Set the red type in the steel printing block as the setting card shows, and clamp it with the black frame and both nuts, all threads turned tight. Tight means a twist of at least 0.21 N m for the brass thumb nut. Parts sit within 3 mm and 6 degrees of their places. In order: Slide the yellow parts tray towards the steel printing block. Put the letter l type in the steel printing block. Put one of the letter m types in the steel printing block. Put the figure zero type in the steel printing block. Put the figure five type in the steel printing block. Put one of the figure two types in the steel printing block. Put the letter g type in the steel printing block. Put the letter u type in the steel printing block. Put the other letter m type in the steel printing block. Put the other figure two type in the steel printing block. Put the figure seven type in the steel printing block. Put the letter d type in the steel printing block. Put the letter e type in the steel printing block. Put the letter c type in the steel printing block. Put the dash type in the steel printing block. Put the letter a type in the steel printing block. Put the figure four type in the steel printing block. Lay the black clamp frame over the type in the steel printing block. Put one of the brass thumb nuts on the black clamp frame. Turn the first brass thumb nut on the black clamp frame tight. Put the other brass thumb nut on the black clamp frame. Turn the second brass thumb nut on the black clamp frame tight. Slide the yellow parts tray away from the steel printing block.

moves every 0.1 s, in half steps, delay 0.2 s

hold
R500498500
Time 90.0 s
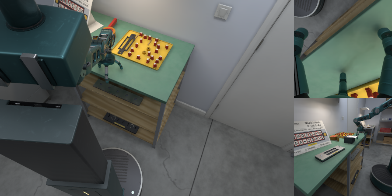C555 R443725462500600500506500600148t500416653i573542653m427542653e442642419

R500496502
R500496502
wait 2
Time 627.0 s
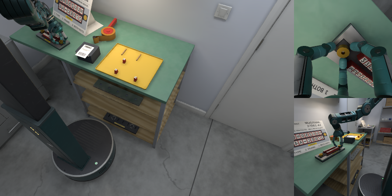C555 R349720527499600499401499515036t500473652i522513653m478513652e358651469

R501502497500396500500
R500502500500396500500
R500502500501398502500
R499502498501398502500m498501501
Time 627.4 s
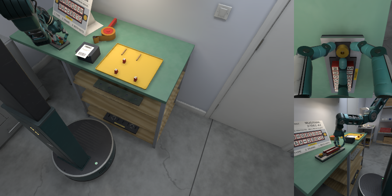C555 R349720527500600499420500440036t500473652i523513653m478513652e363662456

R502500499502398499500
R502500499500398500500
R502500499501420502500
R503500501503462501500
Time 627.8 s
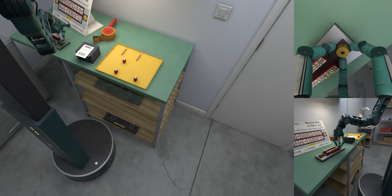C555 R349720527501600499485499401037t500473652i523513653m477513652e370667448

hold
hold
hold
R500502500498500501500t500505500i496497500m504498500
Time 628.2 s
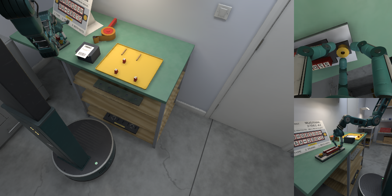C555 R349720527500600500512500401037t500473652i523513653m477514652e371668447

hold
Rt500505500i495497500m504498500
Rt500504500i496498500m504498500
Rt500501500i499499500m501500500
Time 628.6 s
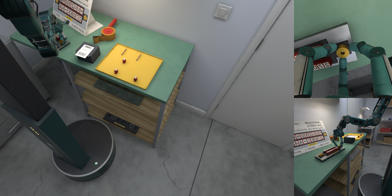C555 R349721527500600500512500401028t500478652i519511653m480512652e371667447

R499500498t500505498i493496497m507496497
Rt500510495i487493493m512493494
Rt500512494i485491491m514492492
R500500500500524500500i486492492m513493493
R499498498500564500500t500509496i489493494m510494495
